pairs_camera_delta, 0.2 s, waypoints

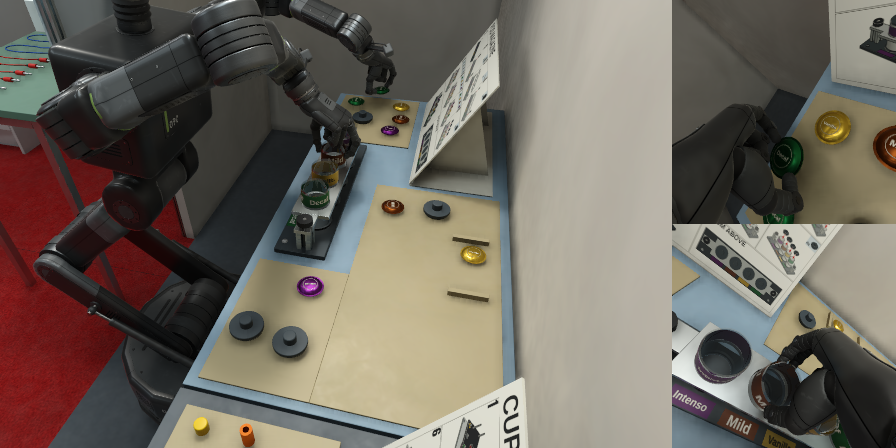R -4 -168 1068, -1 75 66, 97 17 -17, 48, tips 14 14 124, 23 77 125, 6 77 125, -10 43 56, -22 42 51. L 131 -392 1417, 0 76 65, -69 47 -55, 26, tips 16 -19 107, 17 -75 108, 6 -45 63, -10 -42 57, -22 -42 51. Base. Camera 660, 0 -76 -65

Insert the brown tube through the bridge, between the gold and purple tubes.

R: position x=+0 y=+3 z=+3 rotation rx=+0.0 ry=-0.1 rz=+0.1 grip=-15 thumb thumb_x=+4 thumb_y=+46 thumb_z=-16 index index_x=-1 index_y=-23 index_z=-6 middle middle_x=+0 middle_y=-23 middle_z=-7 ring ring_x=+0 ring_y=+0 ring_z=+0 little little_x=+1 little_y=+0 little_z=+1 | L: position x=+0 y=+0 z=+0 grip=-15 thumb thumb_x=+0 thumb_y=-5 thumb_z=-1 index index_x=+1 index_y=+6 index_z=-2 middle middle_x=+0 middle_y=+0 middle_z=+0 ring ring_x=+0 ring_y=+0 ring_z=+0 little little_x=+0 little_y=+0 little_z=+0 | base forward=+0 left=+0 turn_left=+0.0
